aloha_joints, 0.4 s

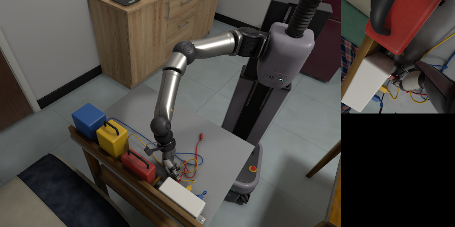R joints 94 51 57 66 140 46 -68, 611 -234 43, 49 80 -35, -18 -30 -94, 3, tips 13 39 103, 21 55 107, 6 55 107, -8 34 56. Torso joints 707. Base. Camera 992 -169 788, -65 -20 -73, -36 93 7
[1.643, 0.885, 0.988, 1.150, 2.438, 0.804, -1.186, 0.04, 0.013, 0.039, 0.103, 0.021, 0.055, 0.107, 0.006, 0.055, 0.107, -0.008, 0.034, 0.056, 0.707, 0.000, 0.000, 0.000]

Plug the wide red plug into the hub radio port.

[1.629, 0.880, 1.002, 1.127, 2.453, 0.813, -1.206, 0.00, 0.016, 0.057, 0.094, 0.020, 0.045, 0.104, 0.005, 0.046, 0.104, -0.008, 0.034, 0.056, 0.707, 0.000, 0.000, 0.000]
